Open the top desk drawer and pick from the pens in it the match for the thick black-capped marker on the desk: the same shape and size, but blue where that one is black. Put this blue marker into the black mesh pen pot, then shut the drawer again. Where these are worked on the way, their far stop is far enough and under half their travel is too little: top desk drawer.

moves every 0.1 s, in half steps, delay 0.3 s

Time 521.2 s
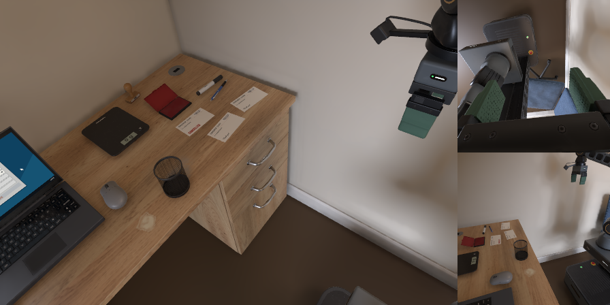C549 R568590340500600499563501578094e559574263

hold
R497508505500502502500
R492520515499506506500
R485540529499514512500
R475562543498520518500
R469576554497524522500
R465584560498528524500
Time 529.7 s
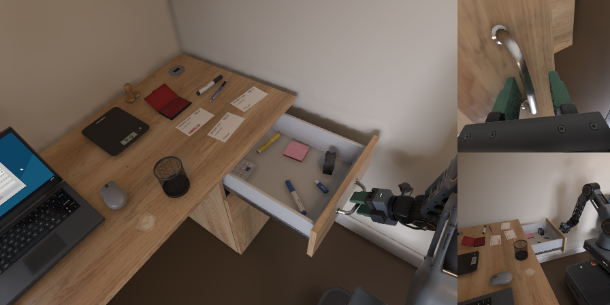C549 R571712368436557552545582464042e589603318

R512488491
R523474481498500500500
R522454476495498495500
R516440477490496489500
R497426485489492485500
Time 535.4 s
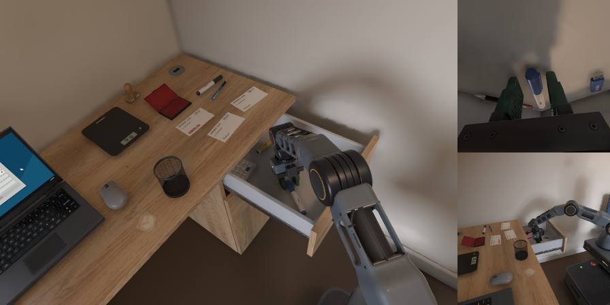C549 R524719393509595470596500529036e540628337

R500500500500500500464
hold
hold
hold
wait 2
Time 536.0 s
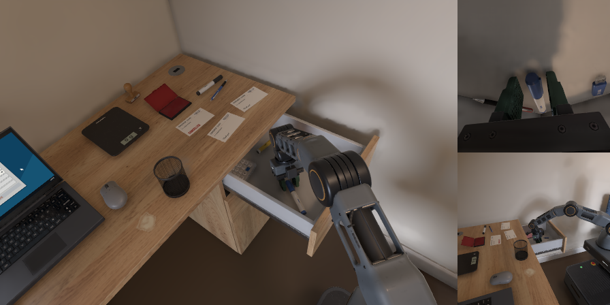C549 R524720393509595470596500529036e540629337

hold
hold
hold
hold
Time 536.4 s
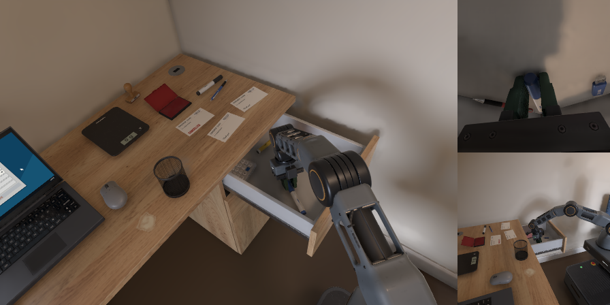C549 R524720393509595470596500529019e540629337

R500486500
R500470500
R498448501502502499500
R491430502507502496500
R483414504514502495500
R474408504520502492500
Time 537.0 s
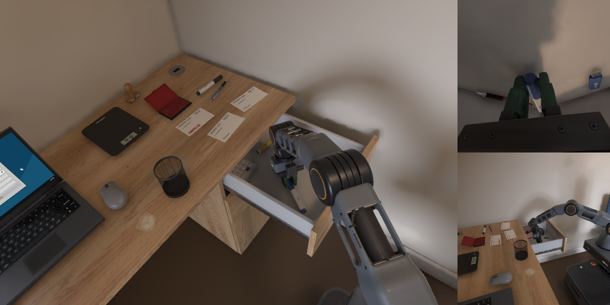C549 R524715393509595471596500529019e540627336

R465406502523502491500
R455404500525502491500
R450408496526502494500
R447412491528502494500
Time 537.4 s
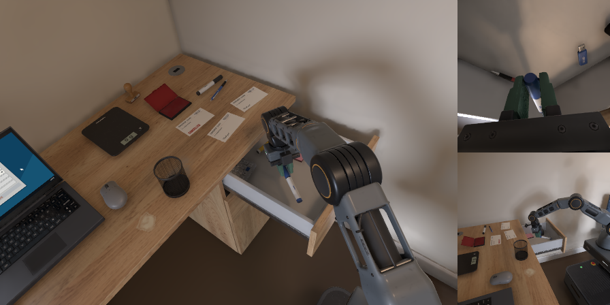C549 R521699394512597481596493527019e538614330

R445412489528502496500
R441414488530502497500
R437416487531502499500
R436418485531500501500
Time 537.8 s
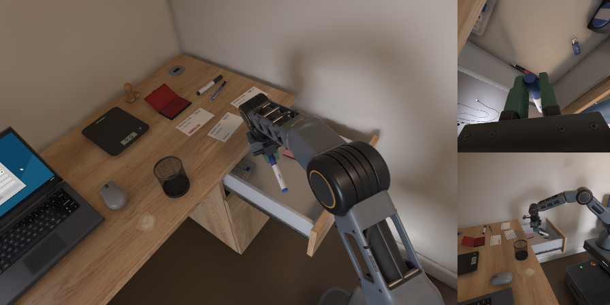C549 R508676393518598503596482522019e535602319

R433418486532500503500
R429420485534500504500
R428424485534500506500
R423428488535500510500
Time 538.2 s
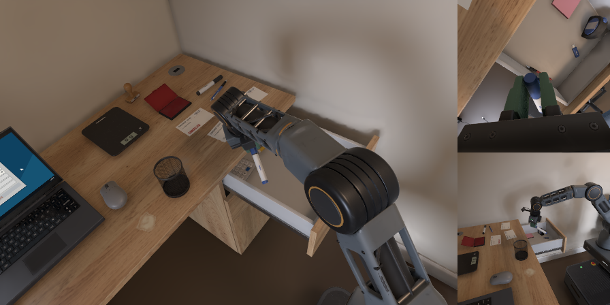C549 R494657390518595526596477516019e532594308

R418432489534500512500
R416436490534498512500
R415438492534498512500
R413444494534498514500
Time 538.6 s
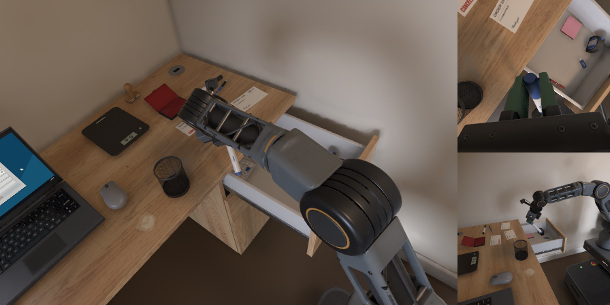C549 R478640387513585550597479510019e529590300

R409450495533498516500
R408456497531498518500
R412470498529498517500
R418484499527500517500
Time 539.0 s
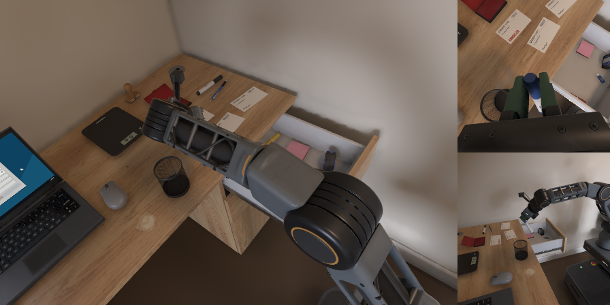C549 R458627385504570571599487507019e523591296

R442496501522500513500
R467502502515500508500
R487502503
hold
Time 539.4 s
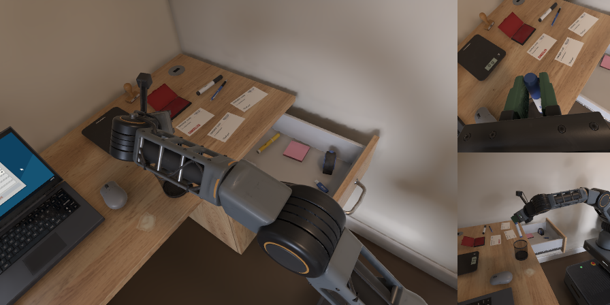C549 R439621385496554584600498505019e513597296

R502500500
hold
R500502500
R500510498
R501522494
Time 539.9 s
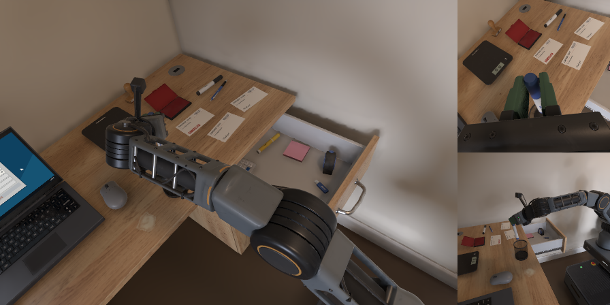C549 R437622385495550586600500505019e511600296

R502540490
R501558488
R499566485
R499568485
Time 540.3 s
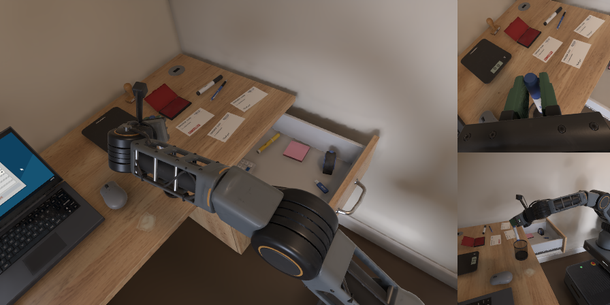C549 R437625384495550586600500505019e511599296

R501566486
R501564486
R501552488
R500542492
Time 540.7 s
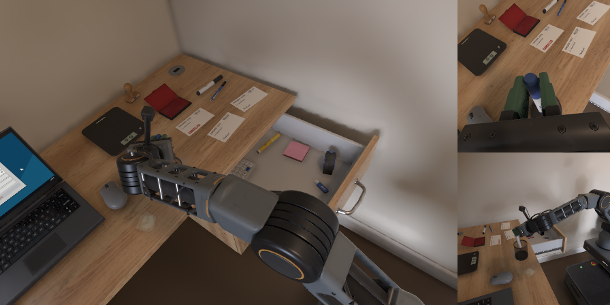C549 R437640381495550586600500505019e511599295

R501528494
R501516496500500500514
R500506498
hold
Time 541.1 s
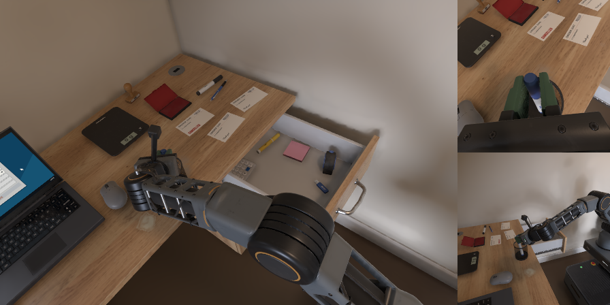C549 R437651379495550586600500505019e510600295

hold
hold
hold
hold
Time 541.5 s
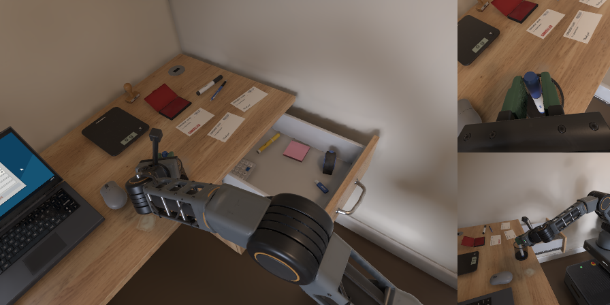C549 R437652378495550586600500505028e509600295

hold
R500492490
R503480478
R508468465498496501500
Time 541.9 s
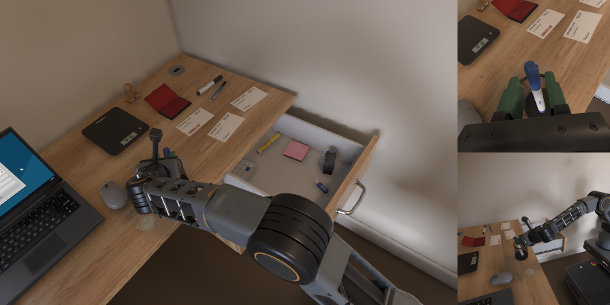C549 R437652378495550586600500505033e509600295

R517464461495492503500
R535468467495488503500
R553480478493484504500
R575492489488480505500
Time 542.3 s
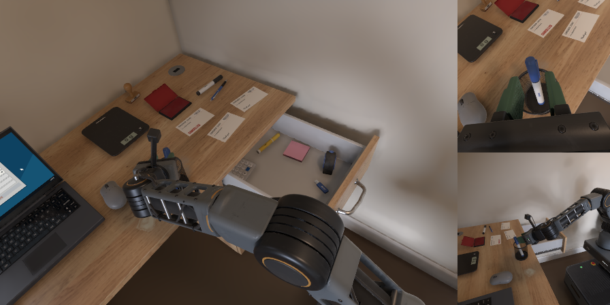C549 R439647373493551586600501508033e512596292

R589504496488478505500
R598512501488478507500
R602518502488480507467
R605520500490482506500
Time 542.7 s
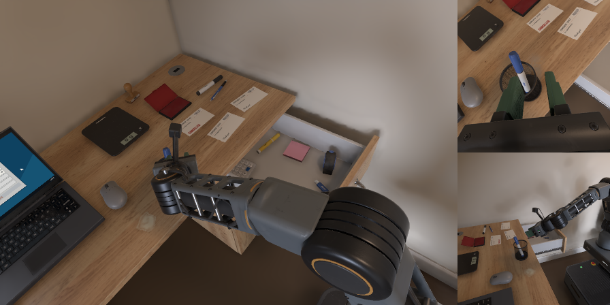C549 R452643368480556580598506521033e526585286

R603522498490482506500
R604526496492482506500
R604528496492482506500
R600530493494484507500
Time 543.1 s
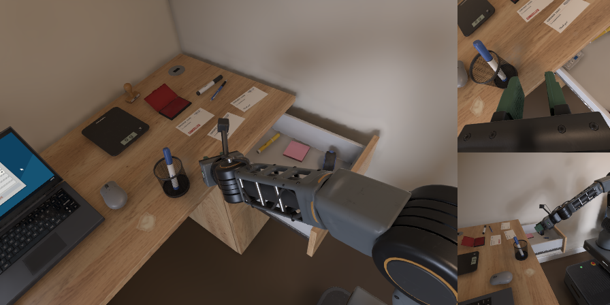C549 R475647368464560571593513535032e544577280

R601530491497484505500
R599532489497486505500
R598532486496486507500
R596534484496486507500
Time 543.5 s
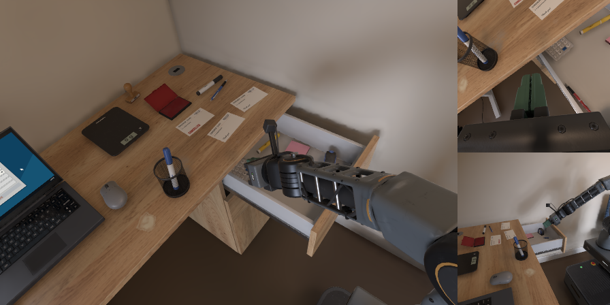C549 R498653367452561563586521546000e554575274

R599536482496486507500
R599538480498486508500
R598542478498486508500
R592546475498488508500
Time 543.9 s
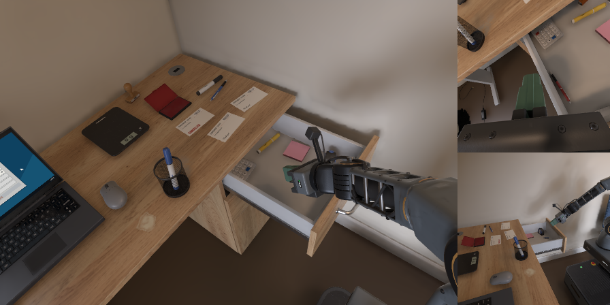C549 R520660363441560555579527555000e558575272

R587552469498488510500
R580562466500488510500
R570572463500490508500
R554584461500492508500
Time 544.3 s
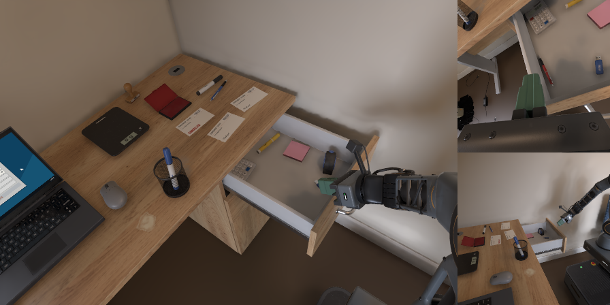C549 R541669357432555548571533563000e562576279

R538590460502494509500
R510592465504494509500
R486588474504496509500
R468568495503498507500
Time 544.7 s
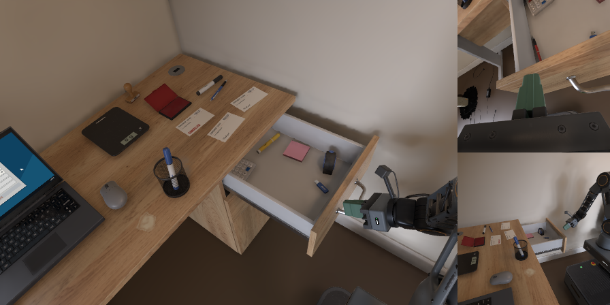C549 R555686348424549544563538568000e575582295

R460540511503498505500
R463520516
R474506516
R479500518
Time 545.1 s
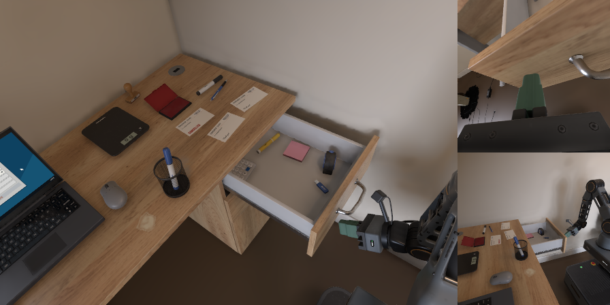C549 R552702345420542543559539571000e586596312

R479498520
R466498529
R453498540
R440498552
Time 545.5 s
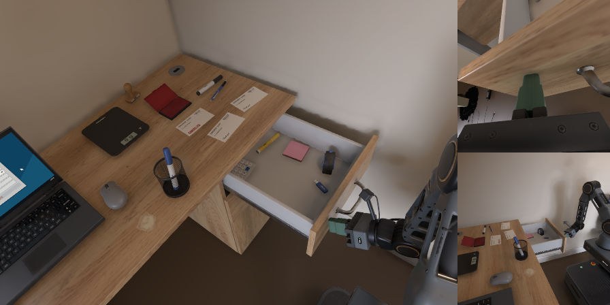C549 R546704348420542543558539571000e582598317

R428498561
R417498571
R413498574
R410498575
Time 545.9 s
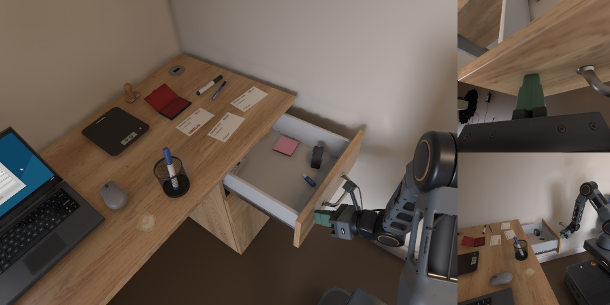C549 R536704356420542543558539571000e574599320

R410496575
R411496573
R411496573501500502500
R410496575
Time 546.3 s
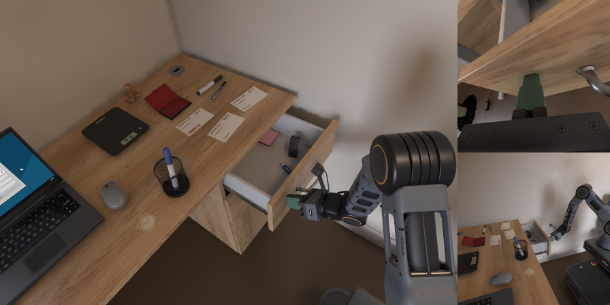C549 R518704371420542543559539571000e560601324

R412496576
R418496569
R428496563
R441494550
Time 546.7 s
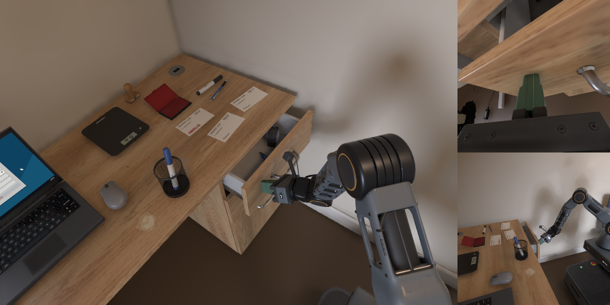C549 R499704386420542543558539571000e548606327

R453494540
R464494531
R471494526
R481494518
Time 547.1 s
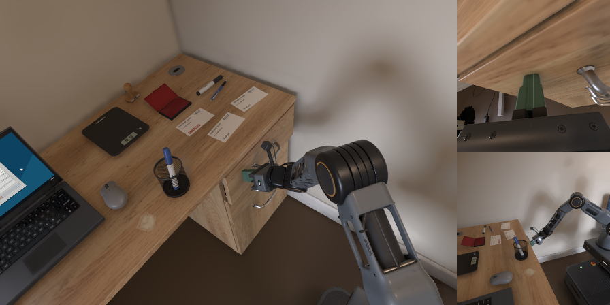C549 R486704397420542543558539571000e540612330

R484494515
hold
hold
R491492510
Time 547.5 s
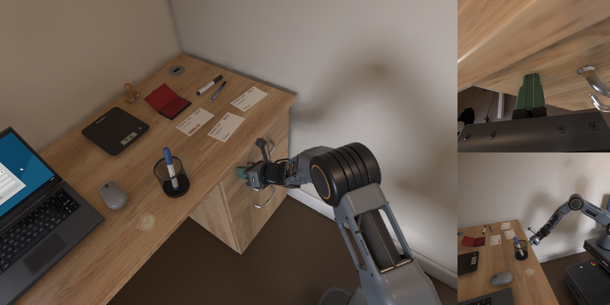C549 R482704400420542543558539571000e538615330

R501490504502500500540
R517484490502500500540
R535484473500500502540
R550486461500500500540
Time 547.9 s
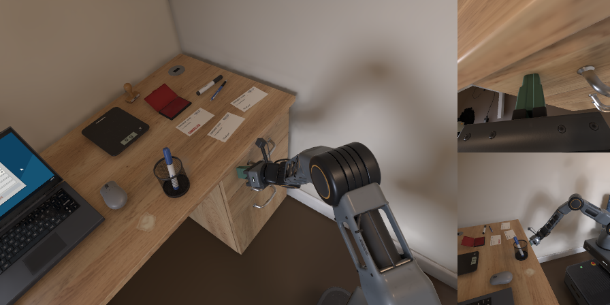C549 R482704400420542543558539571000e538615330

R553484457500500500540
R551484459500500500540
R545486465500500500540
R533490475500500500540
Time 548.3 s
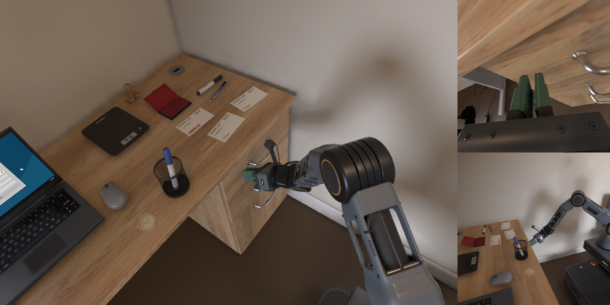C549 R490700394420541543558539571012e542609328

R518494484500500500540
R508498492498500500540
R503498497500500500540
R500500500500500500532
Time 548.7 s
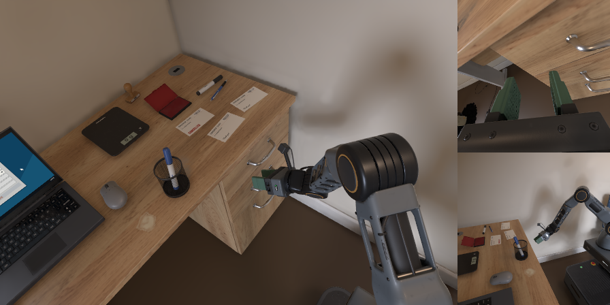C549 R499697387420541543558539571048e547603324

hold
hold
hold
hold
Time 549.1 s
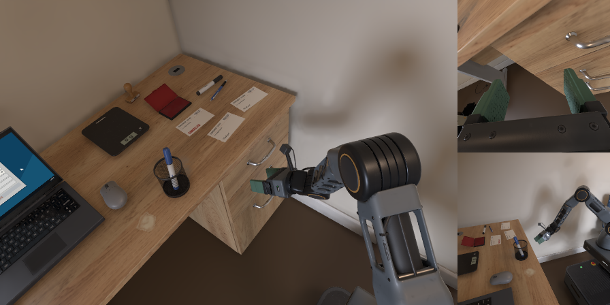C549 R499697386420541543559539571084e548602324

hold
hold
hold
hold
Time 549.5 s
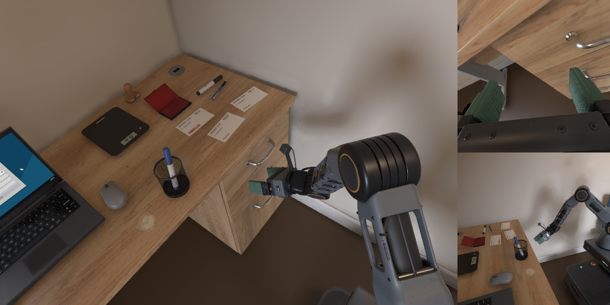C549 R499697386420542543558539571093e548602324

hold
hold
hold
hold
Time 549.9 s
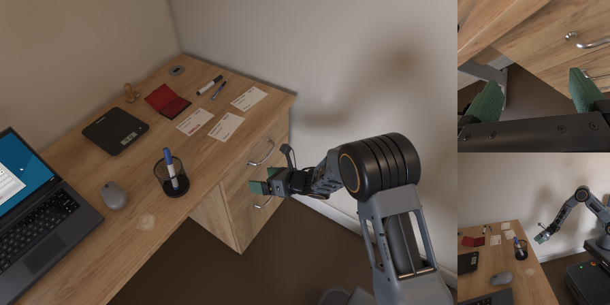C549 R499697386420542543558539571093e548602324

done
